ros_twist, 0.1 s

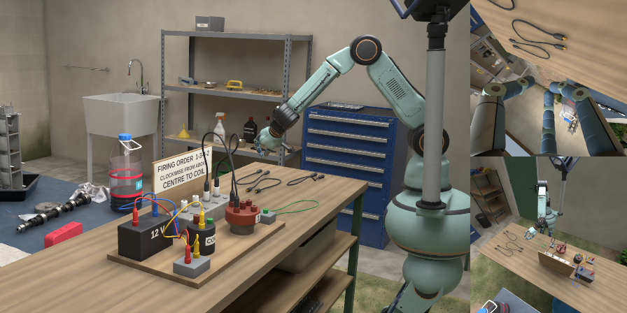R 587 68 1041, 58 -46 -68, 49 86 -16, 20, tips 0 -34 147, 9 5 147, -8 5 146. Base. Camera -277 1820 1491, 48 -85 -24, -87 -50 3

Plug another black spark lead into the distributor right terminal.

twist: {linear: {x: 0.010, y: -0.035, z: 0.003}, angular: {x: 0.53, y: -0.28, z: -0.71}}
gripper: {position: 0.020}
thumb: {thumb_x: 0.000, thumb_y: 0.000, thumb_z: 0.000}
index: {index_x: 0.000, index_y: 0.000, index_z: 0.000}
middle: {middle_x: 0.000, middle_y: 0.000, middle_z: 0.000}
cmd_vel: {linear: {x: 0.000, y: 0.000}, angular: {z: 0.00}}
